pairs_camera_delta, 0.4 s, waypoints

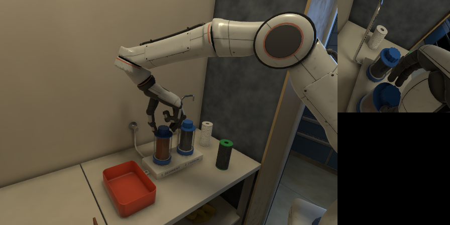R -19 58 755, -6 92 38, 94 -7 34, 56, tips 21 28 176, 34 105 178, 9 105 178, -14 57 94, -31 56 85. Base. Camera 1326, 6 -93 -37

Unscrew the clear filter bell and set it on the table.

position x=-1 y=+2 z=+0 rotation rx=-1.7 ry=+17.7 rz=+6.6 thumb thumb_x=-1 thumb_y=+0 thumb_z=+0 index index_x=+0 index_y=+0 index_z=+0 little little_x=+0 little_y=-1 little_z=-1 | base forward=+0 left=+0 turn_left=+0.0
